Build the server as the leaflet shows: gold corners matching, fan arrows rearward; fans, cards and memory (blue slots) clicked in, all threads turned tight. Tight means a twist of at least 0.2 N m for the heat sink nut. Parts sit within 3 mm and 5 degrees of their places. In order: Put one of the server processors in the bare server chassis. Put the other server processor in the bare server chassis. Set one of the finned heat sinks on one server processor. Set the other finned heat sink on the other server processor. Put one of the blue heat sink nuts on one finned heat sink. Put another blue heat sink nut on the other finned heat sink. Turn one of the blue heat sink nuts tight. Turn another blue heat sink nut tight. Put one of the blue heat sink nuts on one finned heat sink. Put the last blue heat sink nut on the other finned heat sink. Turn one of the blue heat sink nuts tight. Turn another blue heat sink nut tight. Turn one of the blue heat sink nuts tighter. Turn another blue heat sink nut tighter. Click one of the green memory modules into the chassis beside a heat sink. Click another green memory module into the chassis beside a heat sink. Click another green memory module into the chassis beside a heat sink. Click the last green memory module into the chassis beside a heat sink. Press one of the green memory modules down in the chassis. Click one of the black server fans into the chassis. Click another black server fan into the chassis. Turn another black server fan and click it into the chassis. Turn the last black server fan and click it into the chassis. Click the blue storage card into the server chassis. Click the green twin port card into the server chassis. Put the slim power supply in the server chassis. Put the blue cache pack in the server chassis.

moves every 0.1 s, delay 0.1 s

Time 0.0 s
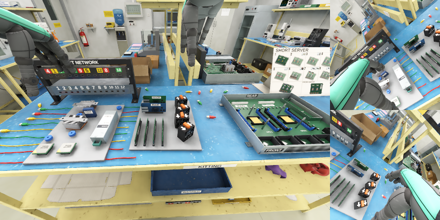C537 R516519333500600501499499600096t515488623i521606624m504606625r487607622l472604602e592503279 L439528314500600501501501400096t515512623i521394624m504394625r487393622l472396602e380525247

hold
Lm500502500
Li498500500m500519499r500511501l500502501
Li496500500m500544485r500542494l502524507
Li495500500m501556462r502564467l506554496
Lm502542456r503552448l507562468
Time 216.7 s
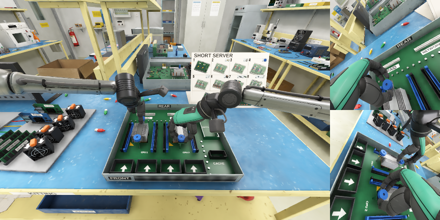C537 R517587322500600501407500537025t515528623i524567625m507568624r490540565l479539559e613536272 L478586347501600501515501401031t515476624i524430625m506430625r490460566l479461560e408518280

Rt500497500
Rt500503500i500498500m500497500 Lt500497500i500502500m500502500
Rt500506500i500496500m500495500 Lt500494500i500504500m500504500
R500500501m500495500 L500500499i500504500
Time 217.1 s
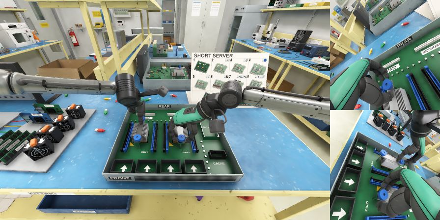C537 R517587322500600501407500537033t515523624i523570625m507570625r490540566l479539560e613536272 L478586347501600501515501401032t515477624i524430625m506430625r490460566l479461560e408518280

Rt500504500i500496500m500495500 Lt500495500i500504500m500504500
Rt500504500i500496500m500495500 Lt500495500i500504500m500504500
Rt500499500i500496500m500495500 Lt500501500i500504500m500504500
Ri500496501m500500499 Lt500501500i500499500m500504500
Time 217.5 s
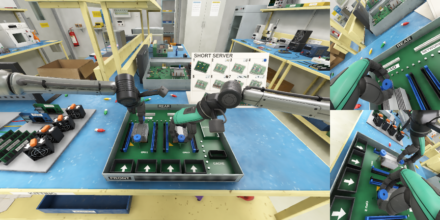C537 R517587323500600501407500537022t515528625i523565625m507564626r490540566l479539560e613536272 L478586347501600501515501401022t515472625i524435625m506435625r490460566l479461560e408518280

Rt500508498i500498499m500496498 Li500499500m500504501
Rt502525492i499491497m499489495r500500497l500500498 Lt500498500i500501500m501500500
Rt504536485i498485493m499483492 Lt501486497i499507499m500504498r500500498l500500499
Rt503528489i498487495m499487494r500500497l501500497 Lt502479494i499511497m500508496r500500497l501500497
Rm499486494r500500497 Lt502479493i498511497m499509496
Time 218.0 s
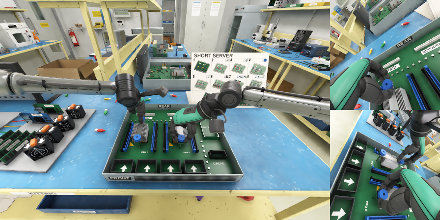C537 R517587323500600501407500537018t515530624i524563625m506562625r490540564l478539558e613536272 L477586347501600501515501401020t515472625i524435626m506437625r490460566l479461560e408518280

Rt503527490r500500497l501501498 L500499500t503476491i498513496m499511495r500500497
Rt504529489i497486495r500500497l500500498 Lt503473489i498514495m499512494r500500497l501500497
Rm500486494r500500497l500500498
R499498500t504527490i498487496m500487495l500500498 Li498515495r500500497
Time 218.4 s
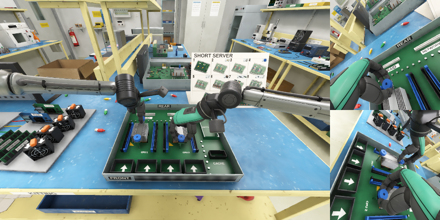C537 R517587323500600501407500537017t515530624i524563625m505562625r490540561l479540555e613536272 L477586347501600501515501401017t515469624i524436626m505438625r490460562l479461556e408518280

R499498500500504500500t504531487i498485495m500485493r500501497l500501498 L500498501500503499500r500500497l500500498
R499499500500519500500t504530488i498486495m500486493l500501498 L500498500500518500500
R500500500500535500500t504532486i497485494m500485492l500501498 L500499500500535500500t504468486i497517494m500513494r500499498l500499498e479504486
R500499500501532500500t506536484i497483494m499483492r499501499l500501498e501502499 L500499500501532500500t504465484i496518493m500515493
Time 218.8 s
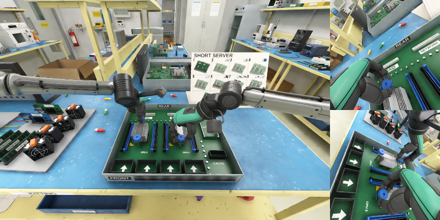C537 R517587322500600501411500546017t514530624i524562625m506562625r490541558l478541553e613535271 L477586347502600500505500400017t515469624i524437625m505439624r491460559l479461553e406518279

R500499500501516500500t509538482i497483493m498481490 Lt502464483i496520492m500515493r499499498
Rt513538482m498480490r500501499 Lt498464482r499499499l500499499
R501499501500501500500i497485494r500501499 L501498500500501500500i497521491r499499499
Rt515538482
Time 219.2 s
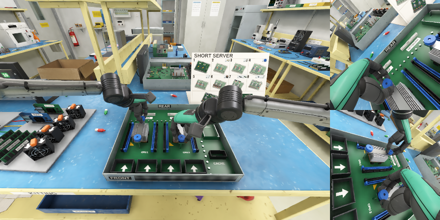C537 R517587322500600501427499569016t508531623i524561624m505562625r490542557l478542551e613536271 L477586347501600501477501403014t520468624i524437625m504441624r490459557l479460552e402520276

Lt497465482r500499499l500499499
hold
R500499500500508500500 L501498501500508500500t496465483r500498499
R500499500500520500500t515538481i497484493r500501500 L501499501500519500500
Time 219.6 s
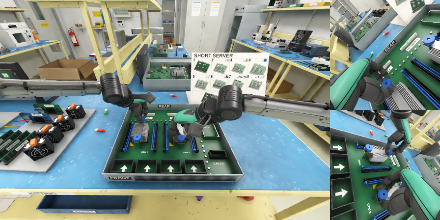C537 R517587323500600501428499570016t510530624i524561625m508562625r490542556l478542551e613536271 L477586347501600500476501403014t520468624i523436625m503441624r490458556l478458551e401520276

R500499500500520500500 L501499501500519499500
Lt493465483m502512494
Rt516539481
Lt490465482
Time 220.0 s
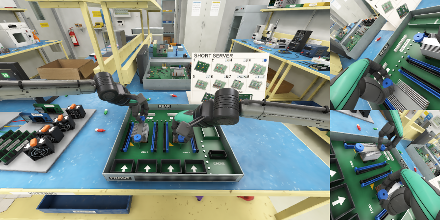C537 R517587323500600501443499582016t510530624i524561624m508562625r490543556l478542551e612536273 L477587347502600500458501409013t523468624i523436625m504443623r490457556l478458551e399521274

R499499500500501500500 L502498499501501500500
R499499500500509500500t517539480m497480490 L502499499501509500500
R500499500500520500500 L502499500501520500500t488465482m502511494e498503499
R500499500500519500500 L503498500500520500500
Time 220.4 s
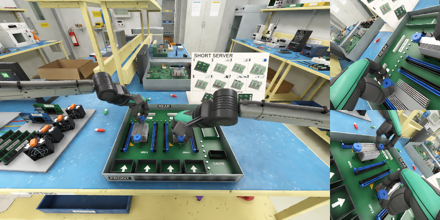C537 R517587323500600501450499587016t511530624i524561624m505561625r490543556l478542551e612536273 L477587347502600501451501413014t522468624i523436625m504442624r490457556l478458551e399522274

R499499500500510500500t516539480i497483493m501484492
Ri496481492m502490495 L503498499t487464482m500510495
hold
hold
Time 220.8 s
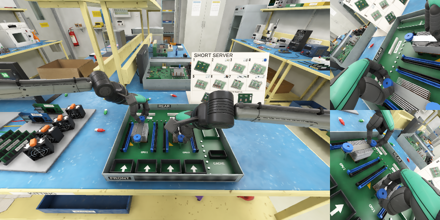C537 R518587323500600501462499593014t513531624i524563625m505557623r490543556l478542551e610536275 L477586347501600500440501420014t521469624i524436625m505442624r490457556l478458551e398522273

R497499499500508500500 L502499499500510500500
R497499499500519500500 L502499499501521500500
R497499499501519500500 L502498499501520499500
R496499499501511500500
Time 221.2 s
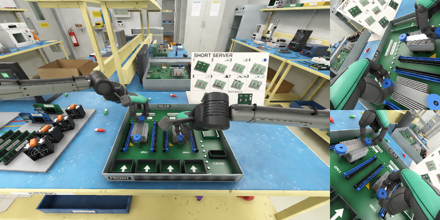C537 R517587323500600501477499597015t513531624i523563625m505557623r490543556l478542551e608536277 L477586347501600501428501431015t520469624i524436625m504441624r490457556l478458551e398524274

R497499500
R497499500 L503498499500502500500
hold
hold
R497499500500509500500e491496507 L503499499500510500500
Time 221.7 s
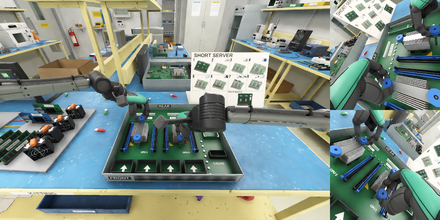C537 R517587323501600502482498598015t512531624i523563625m505557623r490543556l478542551e606536278 L477586347501600501425502434015t520469624i523436625m504441624r490457556l478458551e397525274

R497499500500520501500 L502499499500521500500
R496499500500519501500t517539479i497479491 L502499499500520500500t490464482m501512494
R496499500500510500500 L502499499500511499500
Rt508537482i499482493m500487493
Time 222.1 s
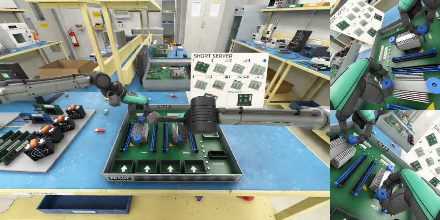C537 R518587323500600502502498600013t511532623i521563625m505556623r490543556l478542551e602536281 L477587347501600501413501450015t518469624i524436625m504441624r490457556l478458551e398528275

hold
hold
R495499500500508501500t513532485i498482493 L502499498499510500500
R495499500500519501500 L502499498500521500500
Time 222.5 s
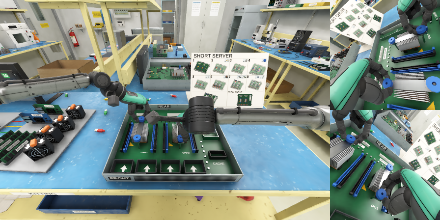C537 R518588323501600502505498600008t506536622i523562624m506555623r490543556l478542551e601536282 L477587347502600501412502452015t518469624i524436625m504441624r490457556l478458551e398529275

R494498500500518500500t516531485i498482493 L503499498500521500500t493462482i497524491m501514494e509507509
R495498499e489497507 Lt517477489i497522492m500513493
R495498498500502500500t520531485i498485494m499488493 Lt516486494m499516492
L494499496499501500500t515485493i496515494m498517491
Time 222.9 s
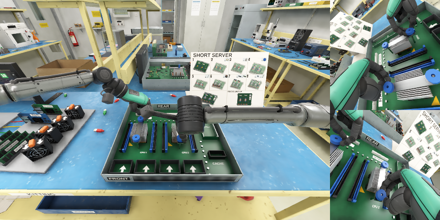C537 R517588322500600502524498597004t504538621i524560624m506554622r490543556l478542551e596536285 L478586347502600502404502471000t504446615i524445623m507442624r490457556l478458551e400531277

Li496516494m498518491
R493498500t519529485i497482492m499493496 Lt513484492i497517493m497519490
Rt518526487i497483493m499494497
Rt508513496i499492498m500498499 Lt512490495i498513494m500516492r500501501l500500501
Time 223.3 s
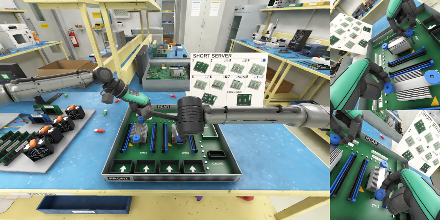C537 R517588323500600502525498597003t506538621i524561624m506550620r490543556l478542551e596536285 L478586347502600501404503472000t506445616i524446624m504441625r490457556l478458551e400531278

Rt500499500i500501500m500501500 Lt510508504i497499499m501505496r500501502l501501503
Rm501501500 Lt509526508i499486501m502493499r500503506l501502507
Rt501498500i500501500m501502500 L492504500499499501500t508531509i502484502m501490500r500502506l501502505
Rt501498500i500501500m501503500 L493505499t509537509i501484501r500501504
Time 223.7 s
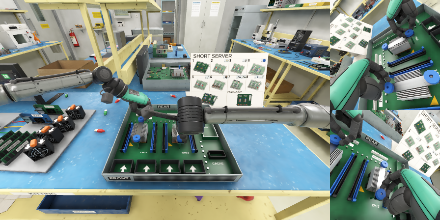C537 R518588323500600502525498597006t504537621i524563625m506551621r490543556l478542551e596536285 L478585347502600502404503472000t509448616i524440624m506438625r490459560l479460555e400531278

Rt501497500i500503500m501505500 Lt508536507i499492501r500500502l500500502
Rt506489502i500509500m501515503r500498503l500498504 Lt507534505i499498500r500500502l500500502
Rt507489503i499511500m501519504r500497504l500499503 Lt508536505r500500502
Rt507492502i500506500m500522505r500498506l501498506 Lt507537505r500500502l500500501
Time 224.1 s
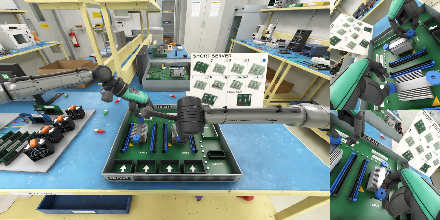C537 R517588323500600502525498597020t507530622i524569625m506560622r490542558l478540553e596536285 L479584348502600502404503472017t515463620i524429625m506431626r490460564l479461558e400531278

Rt507496502i500500501m500508503 Lt507538505i500501500r500500502l500500501
Rt504499501i500496500m499500501l500500503 Lt507539504
Ri500496500m500496500r500500502l500500502 Lt507540504
Rm500497500r500500502l500500502 Lt507540503
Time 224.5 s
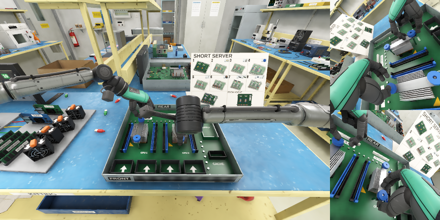C537 R516587323500600502524499597033t515524624i524571625m506572626r490540563l478540557e595536285 L479584348503600502404503472019t516465621i524430625m506431626r490460566l478461559e401530278

Rr500500502 Lt508541503
Rm500499500r500500502 Lt508542502
Lt508543502
L491511494t508544502
Lt507538500
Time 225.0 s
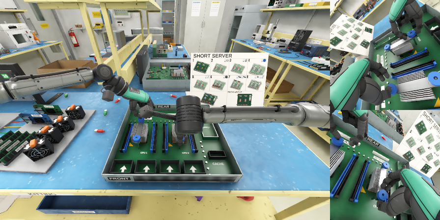C537 R516588323500600501524499597031t515524625i524569625m506570625r490540565l478539559e595536285 L479583348503600502404503472026t517472623i524430625m506431626r490460566l478461560e401530278

R499499500500491500500 L499501500499492499500t495487501
R501499500500480500500 L502498501499480500500t492472501
R502499500500470500500 L503497500500470500500t492471501e493479491
R500498500500464500500 L501497499500464500500t497484499
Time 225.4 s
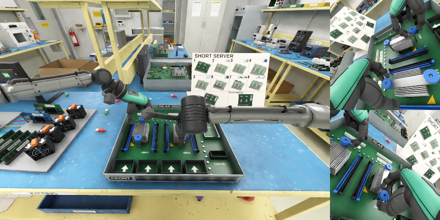C537 R517587323500600501511499599031t515524625i524569625m506570625r490540566l478539559e600536283 L478586347502600500409502459046t518492626i524431625m506431626r490460566l478461560e400530276

R499498500500460500500e526498478 L500498500499461500500
R499499500499459500500 L499499500499460500500
R499499500499459500500 L500500499499459500500
R499499500500459501500e514496486 L500500499499459500500e505512506
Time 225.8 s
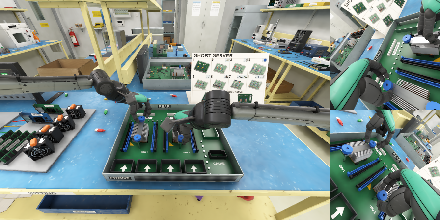C537 R517587323501600501458500591031t515524625i524569625m506570625r490540566l478539559e609535275 L478586347501600500442501418030t516476625i524431625m506431626r490460566l478461560e400519274

R500499500500457501500 L500500499500457500500
R499500500500455501500 L498502499499453500500
R499501499499453500500 L500501499500452500500
R501501499499452500500 L501501500499451500500e536494522
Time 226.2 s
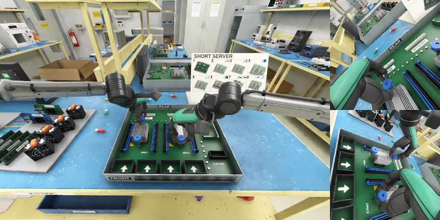C537 R516587323501600501414500550031t515524625i524569625m506570625r490540566l478539559e613535272 L478586347502600500500500400030t516476625i524431625m506431626r490460566l478461560e404521279

R502502500500454501500 L501501500499454500500
R501501500500469501500 L500501500499470501500
Re494500505
hold
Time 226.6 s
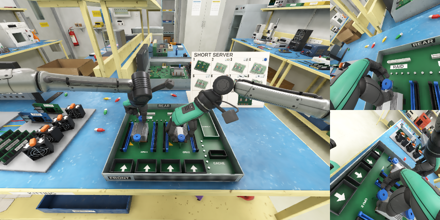C538 R516587322500600501400500494031t515524625i524569625m506570625r490540566l478539559e608539276 L478586346502600501556500417030t516476625i524431625m506431626r490460566l478461560e416519285

R500500499500500500500 L500499499500500500500
hold
hold
R500499500 L500500500
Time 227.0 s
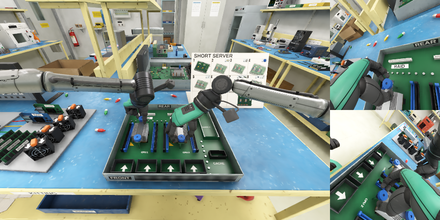C537 R517587323500600501400500492031t515524625i524569625m506570625r490540566l478539559e608539277 L478586347502600501557500418030t516476625i524431625m506431626r490460566l478461560e417520286

hold
R500499499t500505500i500496500m500495500 Lt499495500i500505500m500506500
R501500499 L498500501
Rt500505500i500496500m500495500 Lt500495500i500505500m500506500
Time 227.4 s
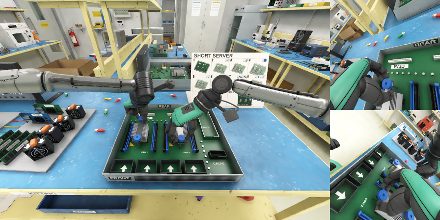C537 R517587323500600501400500492029t515525625i524569625m506569625r490540566l478539559e608539277 L478586346502600501557500418029t515475625i524431625m506432626r490460566l478461560e417520286

R501500500t499500500i500496500m500495500 Lt500495500i500505500m500506500
Ri500496500m500497500 Lt500499500i500505500m500501500
R499499500i500496500m500500499 Lt500498499i500501500m500502499
R499500500500511500500i500495500m500500499 L500500499500511500500t501483495i498507498m500508496r500500499l501500499
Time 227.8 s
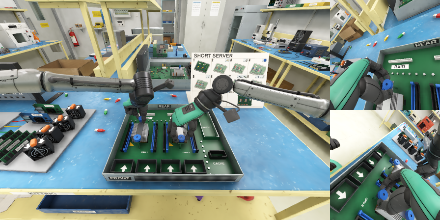C537 R517587322500600501400500492022t515527625i524564625m507564626r490540566l478539559e608539277 L477586347502600501557500418021t515473625i524437626m506437626r490460566l478461560e417520286

R500500500500531499500t501509498i499497499m500495498 L500500499500530500500t503468488i497513495m499515493r500500497l501500497
R501500499500536500500t502520494i498493497m499490497r500500497l501500498 L500499499501535500500i498514495e473501485
R500499499501522501500t502522493i498491496m499488496 L500499499501522500500t502470488i498515494r500500497
Rt504524492i498489496m499487495r500500497l501500497 Lt502472489i498517494r500500497l501500498
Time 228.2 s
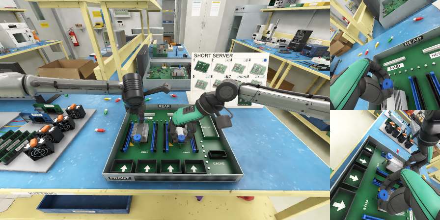C537 R517587322501600501403501524019t513529624i524562625m506564625r490540565l479539559e612537273 L477586347502600501529500404016t516469624i523436626m506440625r490460563l479461557e410520282

Rt507528490i498488496m500485494r500500497 Lt501470487i497520493m500513494l501500498
Rt508531487i497487495m499483492l501500498 Lt502466485i497521492m500515493r500500497l500500498
R500499501500506500500t509536484i497484494m499481491r500500497l500500498e499494500 L502499500500506499500t502462482i497523491m499516492r500500497l500500498
R500499501500517500500t509538482i497483493m499480490r500500497l500500498 L502499501500517499500l500500498
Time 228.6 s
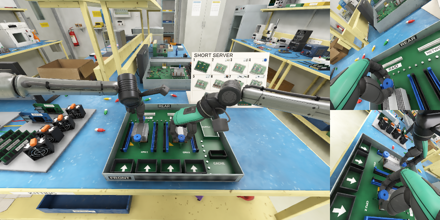C537 R517587322500600501404500529017t512530624i524560625m506563625r490540561l479539556e613537272 L477586346501600501523500403016t517469624i524436626m506440625r490460560l479460555e408520281

R500499502500520500500l500500498 L502499501500520500500r500499498l500499498
R500499502500513500500t511537482r500501497l500501498 L501499500501512500500t501462481r500499498l500499498
Rt513537482i495485493m499479489l500501498 L501499501501504500500
L501499501500501500500
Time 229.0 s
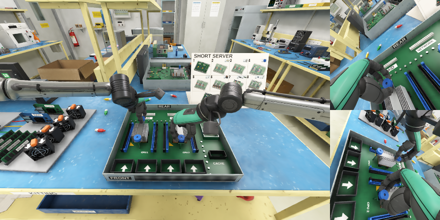C537 R517587322500600501412500548015t509531623i526558624m507563625r490540558l479540553e613535272 L477586347502600501503501400013t518468624i526438625m503442624r490459558l479460552e404521279

Rt515537482r499501499l500501499 Lt500464482r499499499l500499499
R500499499500500500500
R500499499500505500500 L501499501500505500500
R500500499500516500500m494479489r500502499l500501499 L500499501500516500500t499464482i494521491m502515492r500498499
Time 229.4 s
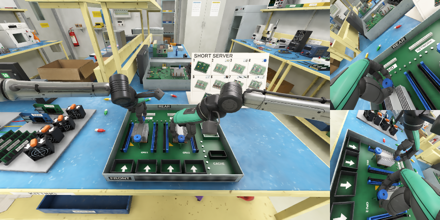C537 R517587323500600501413500549017t511530624i524560625m511563625r490541557l478541552e613535271 L477587346502600501502501400013t517468624i526438625m503442624r490459556l478459551e404521278

R500500499500520500500t514538482m494478489 L500499501501520500500
R500499499500513500500 L500499501501513499500
R500499500500505500500t518538481 L501499501t496464482i495523490
Ri496481492m505490495
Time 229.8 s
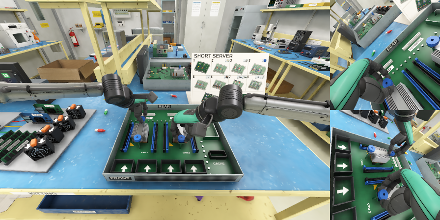C537 R517587323500600501424499565013t509531623i524561625m501557623r490543556l478542551e614534271 L477587347502600501482501402013t520467624i525436626m503443624r490457556l478458551e401523276

Lt494464482i496524490
Rt511522492i497489496m503495497 L501499501500500500500t495479492i499514495m502508496
Rt499502499i499498499m498497499 Lt500498500i501501500m500501500
Rt498499500i499499500m496499500 Lt500501500i500499500m500499500
